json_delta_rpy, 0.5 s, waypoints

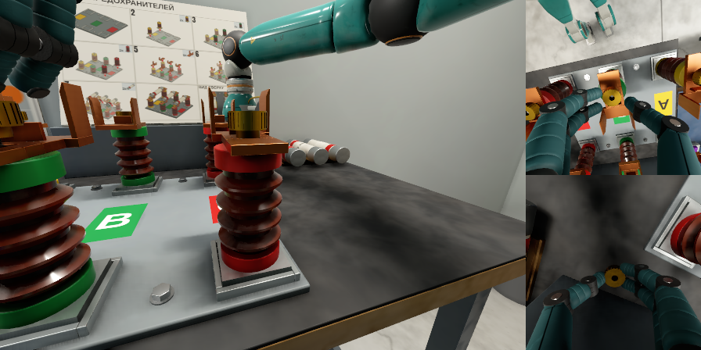R 647 -227 32, 0 0 -100, -32 95 0, 18, tips 0 -18 145, 12 17 146, -12 18 146. L 350 41 166, -1 1 -100, 42 91 0, 30, tips 0 24 145, 12 -23 146, -12 -23 146. Base. Camera 179 -43 141, 85 -44 -29, -46 -89 0

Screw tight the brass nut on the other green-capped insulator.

{"right": {"position": {"x": -4.8, "y": 19.2, "z": 79.1}, "rotation": {"roll": -0.2, "pitch": 0.0, "yaw": -18.4}, "grip": 0.02, "thumb": {"thumb_x": 0.0, "thumb_y": 8.9, "thumb_z": -2.9}, "index": {"index_x": 0.0, "index_y": -7.5, "index_z": -2.7}, "middle": {"middle_x": 0.0, "middle_y": -6.6, "middle_z": -2.0}}, "left": {"position": {"x": 0.5, "y": -1.4, "z": -13.5}, "rotation": {"roll": -0.6, "pitch": -0.1, "yaw": -13.0}, "grip": 0.13, "thumb": {"thumb_x": 0.0, "thumb_y": -4.5, "thumb_z": 0.0}, "index": {"index_x": 0.0, "index_y": 6.9, "index_z": 0.0}, "middle": {"middle_x": 0.0, "middle_y": 7.0, "middle_z": 0.0}}, "base": {"forward": 0.1, "left": 0.1, "turn_left": 0.0}}
